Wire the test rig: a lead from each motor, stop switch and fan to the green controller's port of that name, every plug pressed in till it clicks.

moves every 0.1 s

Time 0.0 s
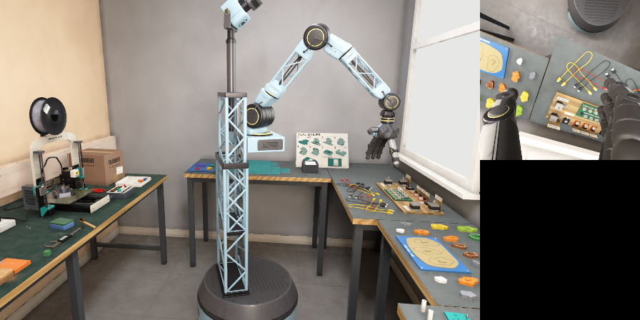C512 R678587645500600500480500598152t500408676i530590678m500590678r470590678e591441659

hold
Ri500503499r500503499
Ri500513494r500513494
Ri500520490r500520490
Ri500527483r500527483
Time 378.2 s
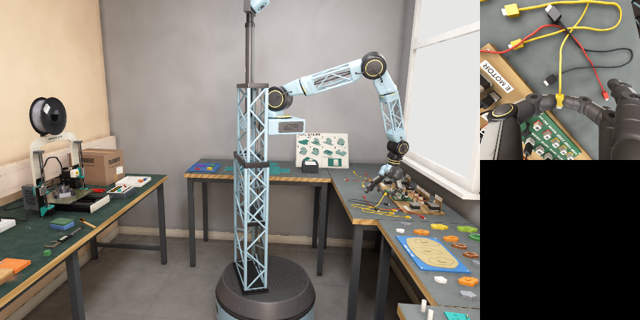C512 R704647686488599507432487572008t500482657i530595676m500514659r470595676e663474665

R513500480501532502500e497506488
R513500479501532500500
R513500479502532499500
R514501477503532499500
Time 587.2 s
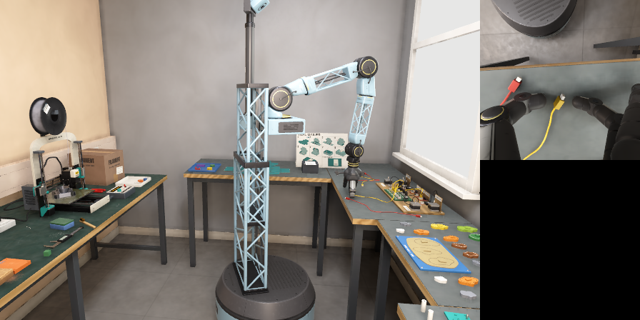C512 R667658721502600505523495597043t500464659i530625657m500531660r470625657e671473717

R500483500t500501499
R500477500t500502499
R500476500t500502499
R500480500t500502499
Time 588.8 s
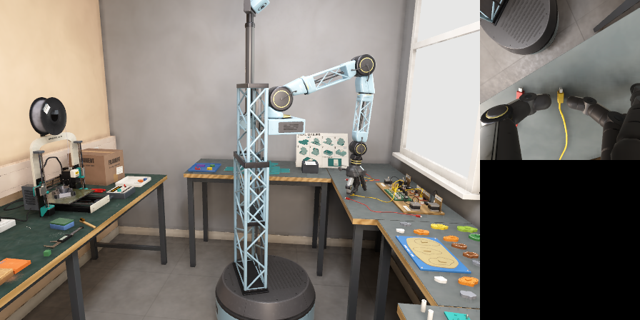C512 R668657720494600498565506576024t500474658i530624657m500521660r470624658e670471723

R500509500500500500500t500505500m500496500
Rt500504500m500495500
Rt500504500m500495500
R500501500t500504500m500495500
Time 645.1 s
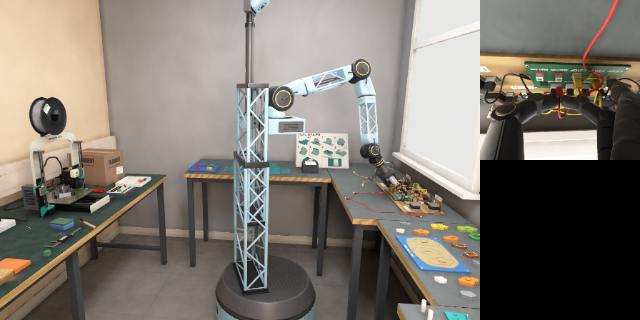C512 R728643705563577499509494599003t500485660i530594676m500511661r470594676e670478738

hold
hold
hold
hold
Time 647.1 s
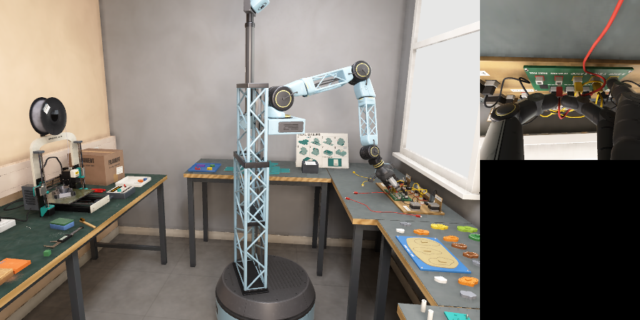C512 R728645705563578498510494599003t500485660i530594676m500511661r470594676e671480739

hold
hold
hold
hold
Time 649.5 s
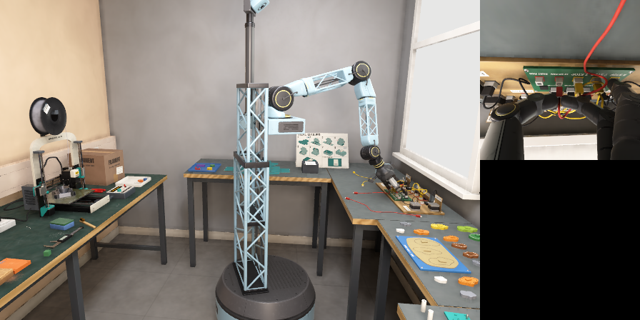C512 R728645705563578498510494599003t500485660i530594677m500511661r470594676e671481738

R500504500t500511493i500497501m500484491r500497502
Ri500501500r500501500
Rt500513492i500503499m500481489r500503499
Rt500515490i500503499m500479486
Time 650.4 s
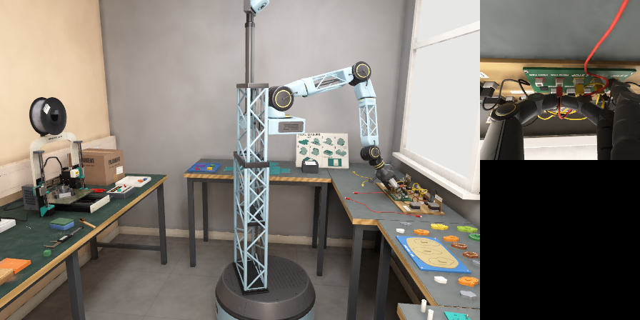C512 R728646705563578498511494599003t500485660i530593677m500511661r470594677e671481738

R499504501
R499504501
hold
hold
hold
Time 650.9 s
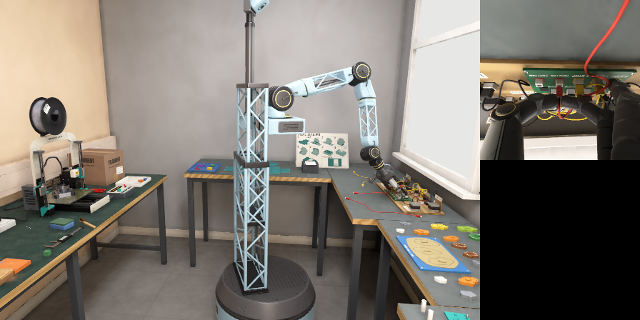C512 R728646705563578498511494599003t500485660i530593677m500511661r470594677e671482739

hold
R499505501
R498507501
hold
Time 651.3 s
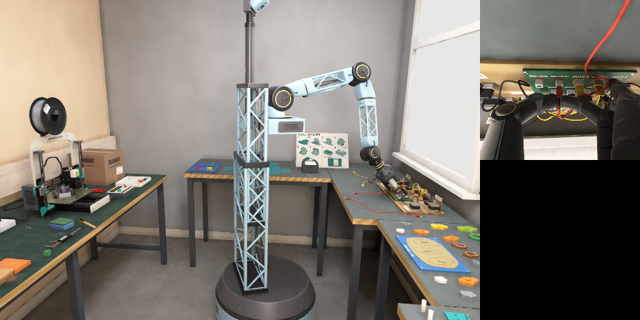C512 R728647705563578498511494599003t500485660i530594677m500511661r470594677e671482739

R499506501
hold
hold
hold
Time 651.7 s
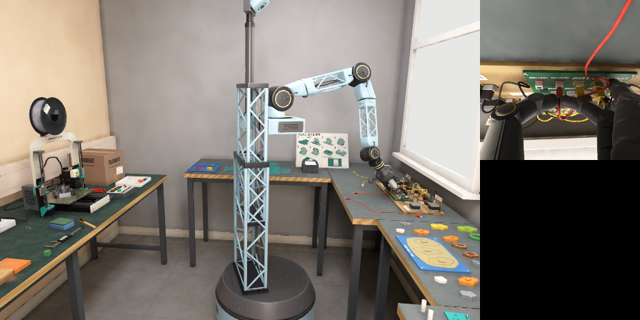C512 R728647705563578498511494599003t500485659i530594677m500511661r470595677e671483739

hold
hold
hold
R500501501i500501499
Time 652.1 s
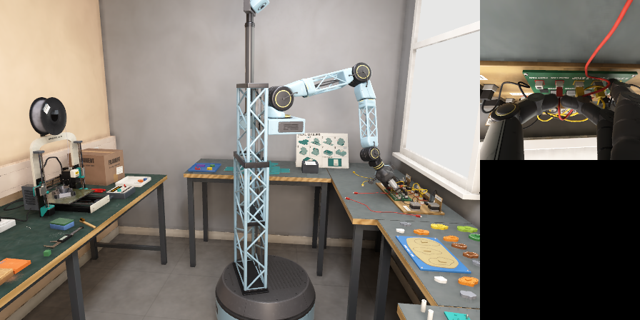C512 R728647705563578498511494599003t500485659i530594677m500511661r470595677e671483739

R500499500t500516489i500508496m500476484r500507497
Rt500507494i500517491m500490493r500517491
R500497500t500499498i500526484m500502498r500522486
R494486497t500498498i500519487m500504499r500517488
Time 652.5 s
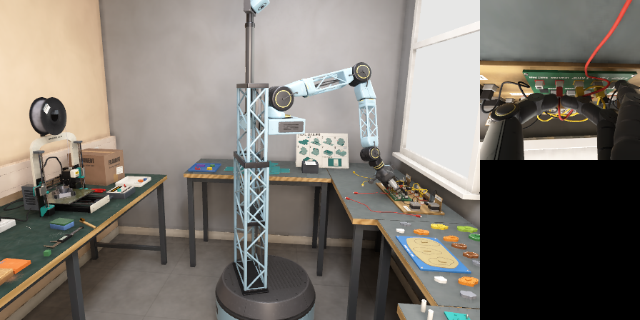C512 R728647705562578498510494599004t500485659i530610668m500512661r470610669e671482738

R487474492500501500500i500514489m500504499r500514489
R479468482505504502500r500510492
R475470477510507505500t500498500m500502500r500506495
R478477483515511507500t500498500m500502500e491461448
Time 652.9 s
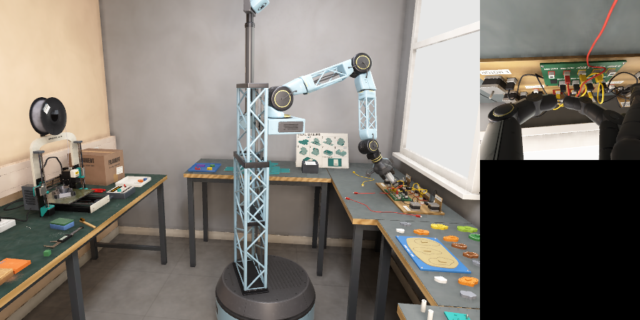C512 R720635698560580500516488598009t500483658i530624658m500515660r470624657e668468728

R481483496518514509500
R483487505518515511500
R485490506517516512500
R486492505517516512500
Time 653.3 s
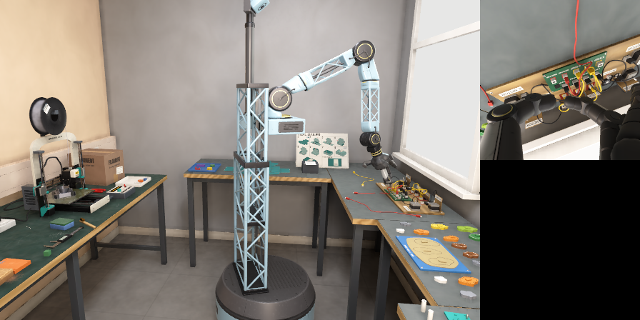C512 R712629699549587508540469586012t500482657i530624657m500517660r470625657e663455708

R487493507517517512500
R488494508516519513500
R488495509515520515500e484494444
R488496509515521516500e484499443
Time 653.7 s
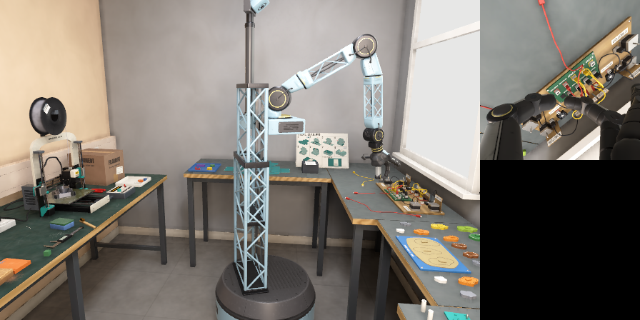C512 R706627702536592516568463563012t500481657i530624657m500517660r470625657e657449686

R488497509515523517500
R488499509513526519500
R489499510512527520500
R489500513510528521500
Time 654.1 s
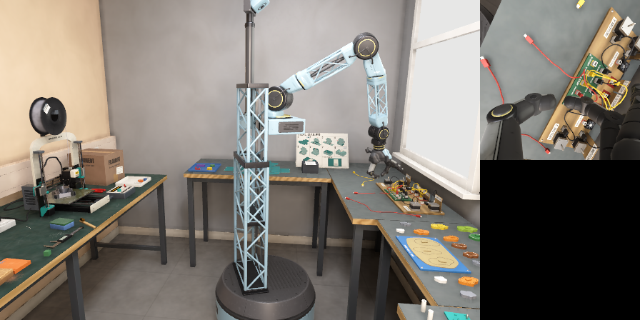C512 R701626706518596523594477526012t500481657i530624657m500517660r470625657e652452666

R489501512509528522500
R489502512506528522500
R489502510504529522500
R490503512501528522500
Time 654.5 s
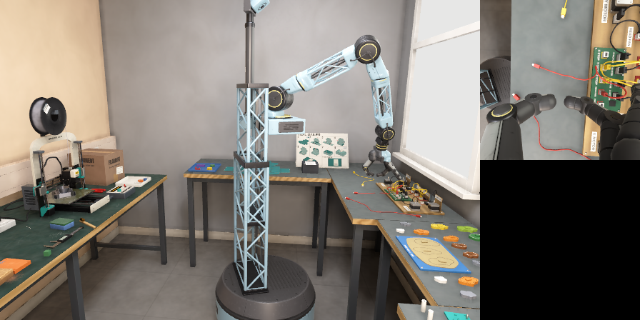C512 R695626711497596528598508482012t500481657i530624657m500517660r470625657e654456664

R491504511499528522500
R491504511497528522500
R490504511496527522500
R490505511493526522500
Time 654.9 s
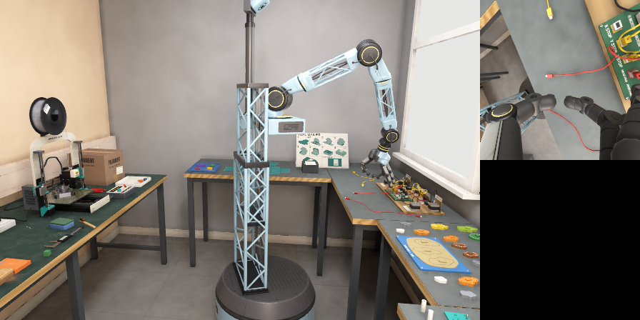C512 R691628715478593529575536444012t500481657i530624657m500517660r470625657e660459674

R491506511491526522500
R492506512490526522500
R492507512488525522500
R492509511486524522500e516521536
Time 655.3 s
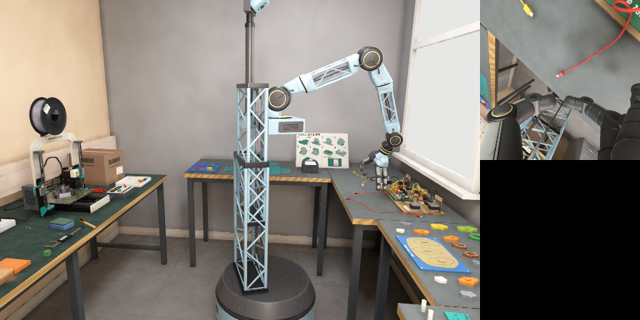C512 R686630720459587528533543416012t500481657i530624657m500517660r470625657e667465690

R492510512485524522500
R492512512483523521500
R492512512481522521500
R493514513480521520500
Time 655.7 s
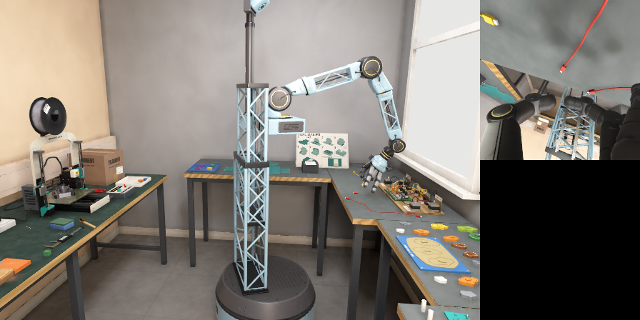C512 R682635725442578525489522403012t500481657i530624657m500517660r470625657e673476705

R493516513480520519500
R494517510483516516500
R495517507487511512500
R497513503492506507500
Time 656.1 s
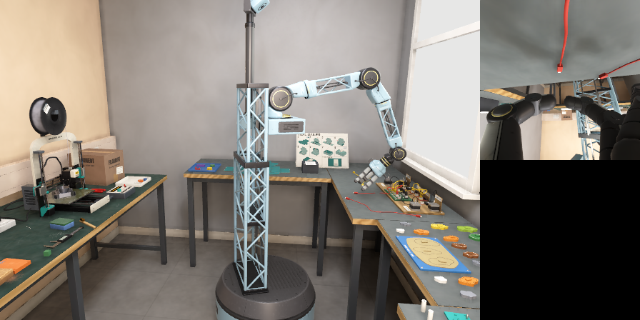C512 R680642729430568521463491407012t500481657i530624657m500517660r470625657e676490718

R499506501
hold
hold
R499511500500497498500
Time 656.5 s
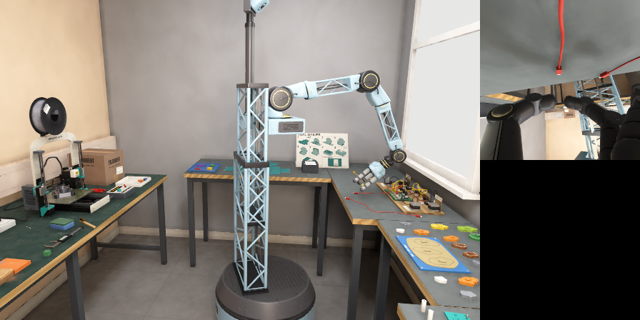C512 R679643729429567521462488408012t500481657i530624657m500517660r470625657e677493719

R498521500499494497500
R498525500499493497500
R499521501499494497500
R498513500499496498500
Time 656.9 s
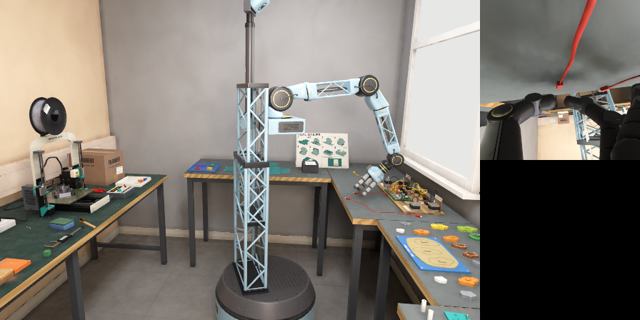C512 R678653729430570514470488405012t500481657i530624657m500517660r470625657e677499723

R500504500
hold
hold
R500509499
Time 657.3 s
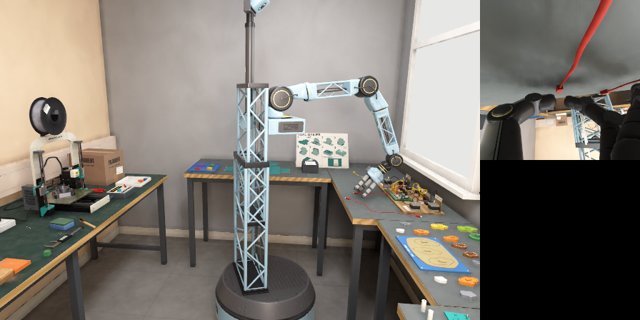C512 R679654729430571512471488405012t500481657i530624657m500517660r470625657e677499724

R499517499500499500500
R499514499
R500505500
Rt500499501
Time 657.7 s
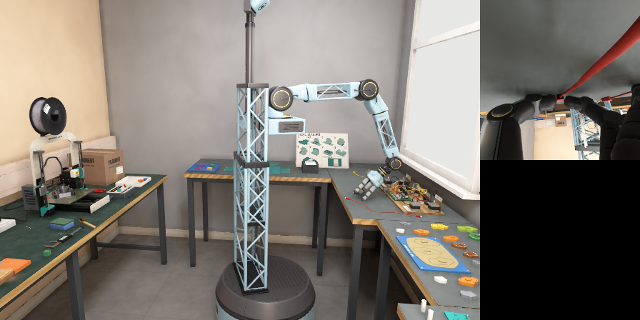C512 R678658729430571512472488405012t500482657i530624657m500517660r470625657e678504724

hold
Ri500499501
Rt500498502
R499500500t500500501i500500501m500499500
Rt500504501m500495500
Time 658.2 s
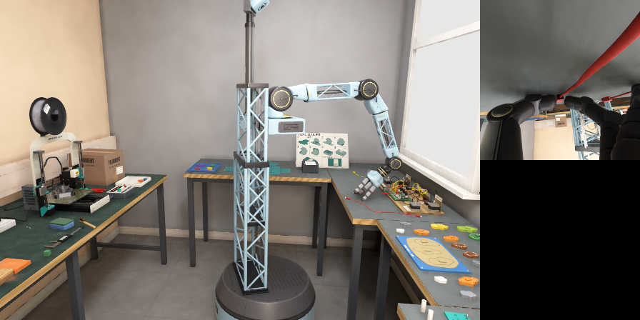C512 R678658729431571512472488405012t500482657i530625657m500517660r470625657e678504724

hold
Rt500504500m500495500
Rt500501499m500496498r500499501
Rt500508495i500497502m500485491r500494505
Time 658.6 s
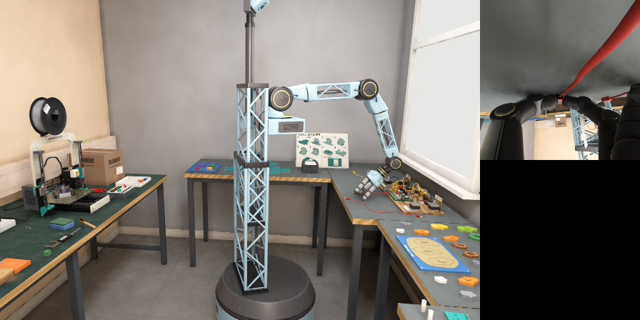C512 R678658729430571511472488405006t500484658i530624658m500514660r470625657e678504725

Rt500514490i500494505m500476483r500493506
Rt500517489i500491508m500474482r500492506
Rt500518488i500490508m500473482r500492506
Ri500489508r500492506
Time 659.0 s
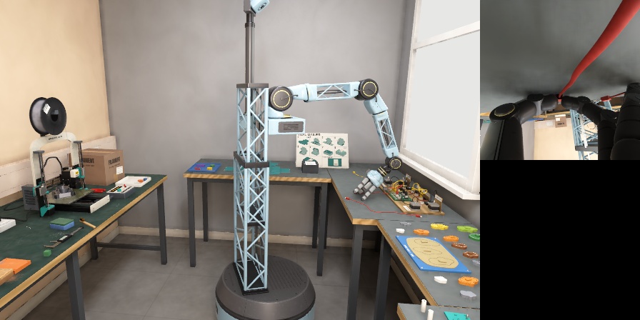C512 R678658729430571511472487405004t500484658i530620661m500512659r470616664e678504725

Ri500490507r500492505
R500498501i500492506r500492505
R500494501r500492505
R499487501t500519487i500492506r500492505
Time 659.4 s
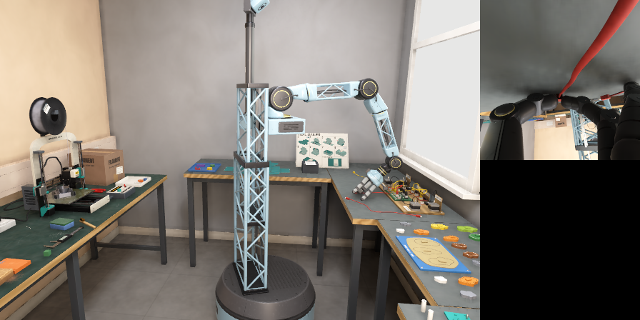C512 R678657729430571511472487405004t500484658i530615665m500512660r470606671e677503725

R499483500i500492505r500492504
R500488500t500516489i500492505m500477485r500492504
R500496500t500512492i500492505m500482489r500491504
R500500500500500500500t500509494i500492505m500487493r500491504
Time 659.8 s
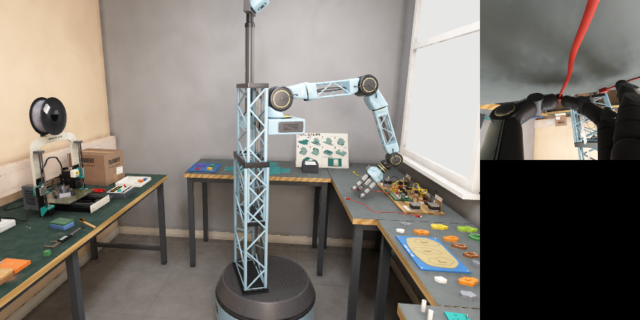C512 R678652729431571511472488405004t500485658i530605671m500512660r470596676e677498725

Ri500492504r500496502
R500498500i500496502
R500489501499501500500i500498501r500502499
R498480504498502499500i500498501r500502499e496478503
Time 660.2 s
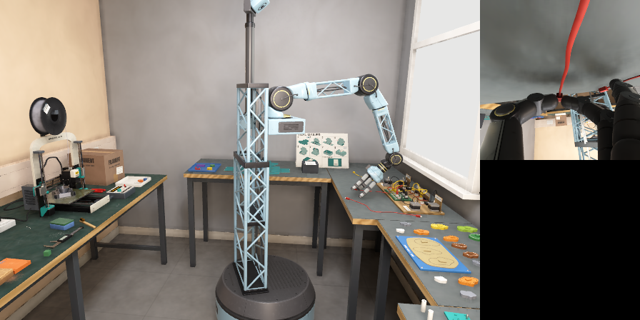C512 R678651729431571511471487405004t500485658i530599675m500512660r470592678e677496725

R493484519493505495500e492470518
R488495535488509492500e489473535
R487509539488512492500t500510494i500499500m500486492r500501499
R489520531492513492500t500512492m500483490
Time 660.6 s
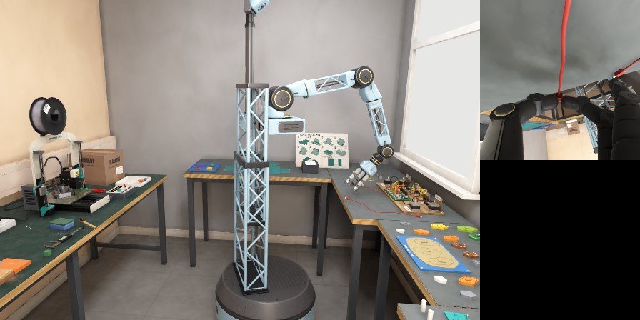C512 R674648741439579509459478412004t500485658i530596676m500512660r470593677e673486736

R494524515496509495500t500513491i500499500m500481488
R498522504499505497500t500511493i500499500m500484490
R500514501500502499500t500504498m500494497
Rt500499500i500501500m500501500
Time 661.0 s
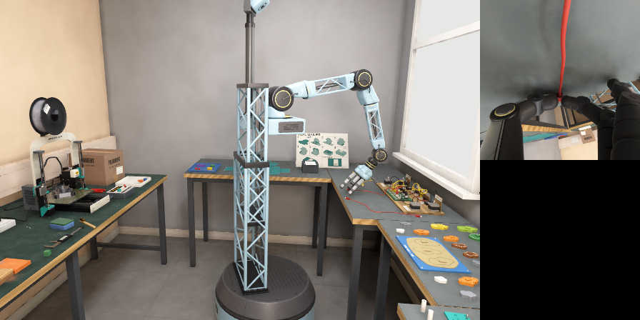C512 R673657745444582512450477417004t500485658i530595676m500512660r470594676e673491738

Rr500499500
Rt500498500
Rt500498500m500502500
Rt500496500i500501499m500504500r500502499
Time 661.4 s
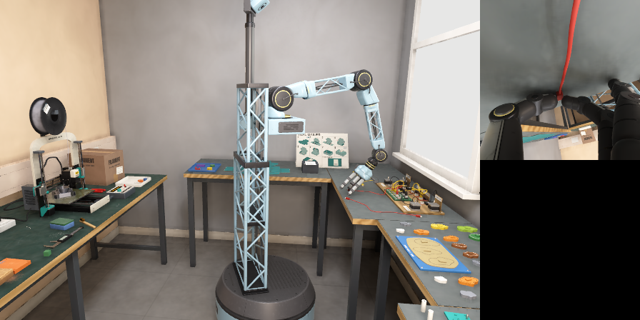C512 R673657745444582512450477417006t500483658i530596676m500513660r470593676e673491738

Rt500496500i500514492m500505500r500516492
Ri500520488r500519490
Ri500519488r500522487
Ri500514489r500513491
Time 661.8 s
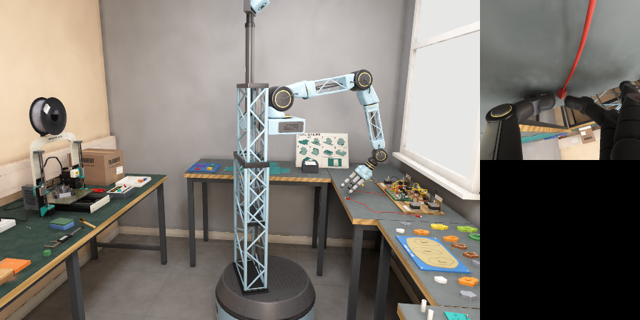C512 R673657745444582512450477417014t500480658i530614665m500518660r470612666e673490738

Ri500509492r500510493
Ri500506495r500507494
R500495500i500504497r500505496
R500489500
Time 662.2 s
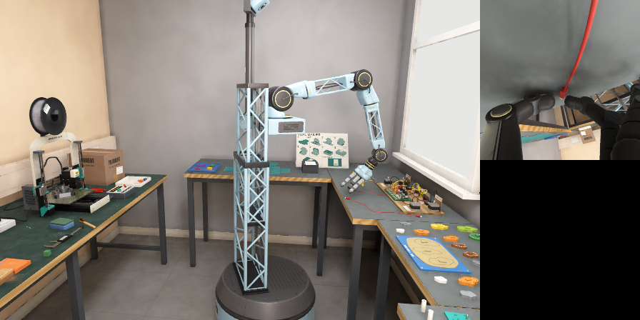C512 R673657745444582512450477417015t500479658i530624657m500518660r470623658e673490738

R500481500r500502499
R499477500
R500483500
hold
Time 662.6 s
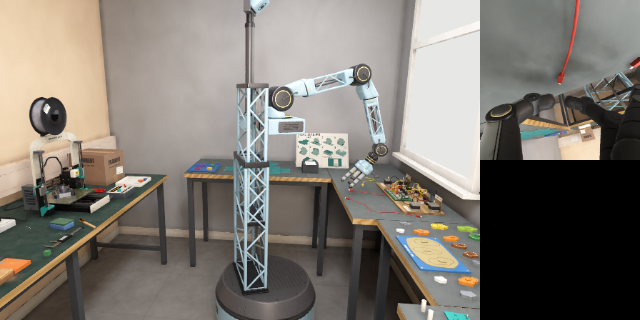C512 R673649745445582512449478417015t500479658i530625657m500518660r470625657e671482739

hold
hold
hold
hold
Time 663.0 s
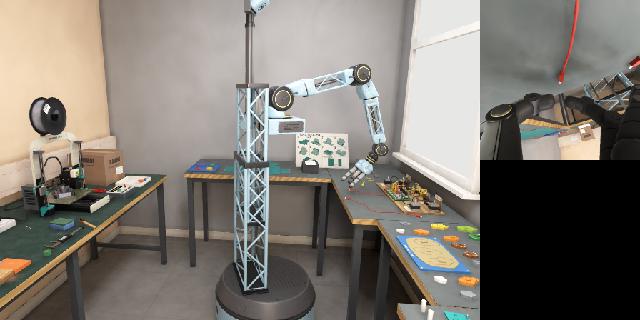C512 R673649745444582512450477417015t500479658i530625657m500518660r470625657e671483739

hold
hold
hold
hold
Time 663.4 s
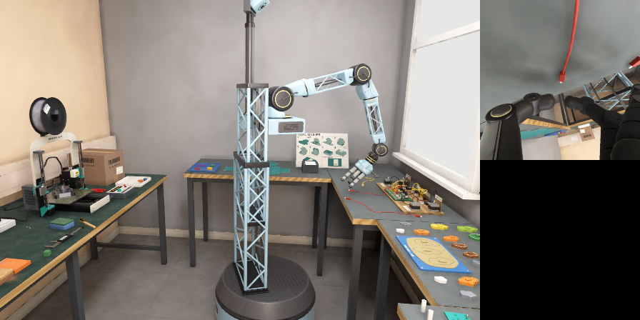C512 R673649745444582512450477417015t500479658i530625657m500518660r470625657e671483739

hold
hold
hold
hold
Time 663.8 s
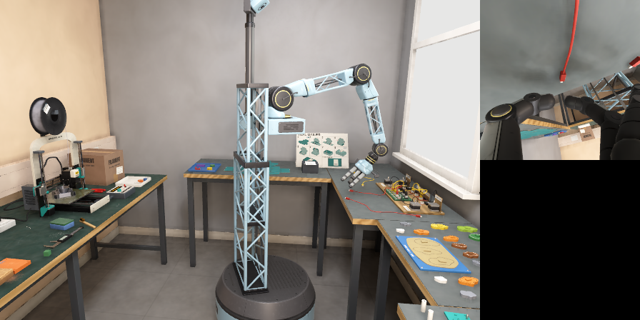C512 R673649745444582512450477417015t500479658i530625657m500518660r470625657e671483739

hold
hold
hold
R503489508504501497500t500499500m500502500
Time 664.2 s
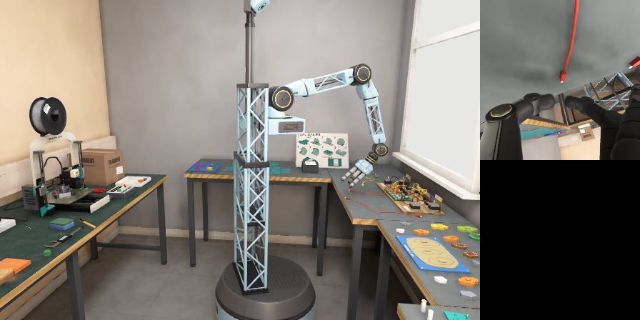C512 R673649745444582512450477417015t500479658i530625657m500518660r470625657e671483739

R506480516510502492500
R509477522516503486500m500501500e494465469
R510479525520504482500e494467463
R511481526518504481500e494471462
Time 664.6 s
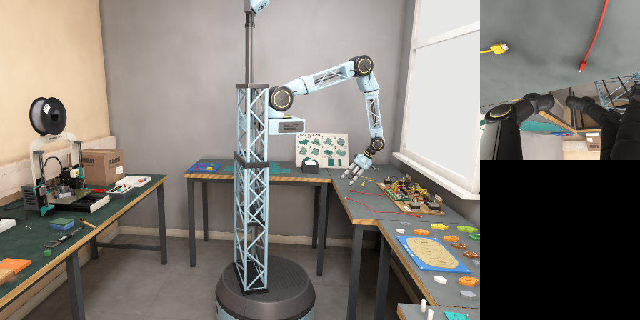C512 R676640755460586531445505417017t500479658i530625657m500519660r470625657e669470728

R510482524514503481500e494476463
R510483524512503480500e494481459
R509490522510503482500e498492454
R507501517506502487500e503509452
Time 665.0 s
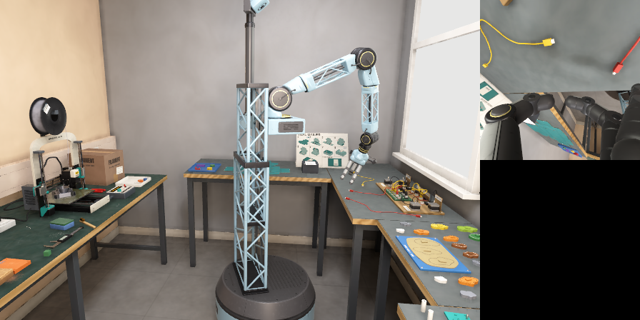C512 R681634766486587548447534422017t500479658i530625657m500519660r470625657e667462712

R505508512503501492500e506517459
R502505506502501496500e503510476
R500501502e501504489
hold
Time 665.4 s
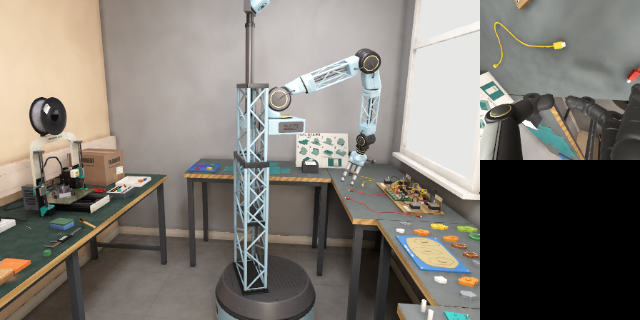C512 R683636769493586551449541424017t500479658i530625657m500519660r470625657e669466702

hold
R501508501
R500514502
R500515502
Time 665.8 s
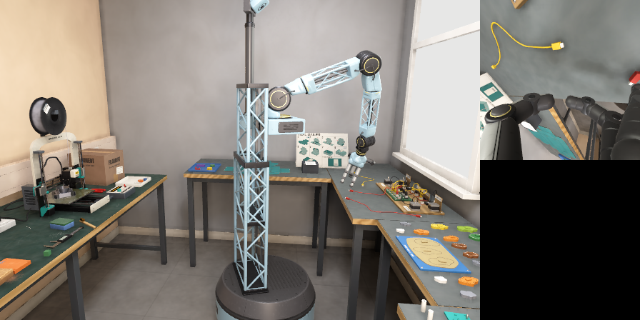C512 R683639769493586551449541424017t500479658i530625657m500519660r470625657e670470701

R501512500
R500509500
R500507500
hold
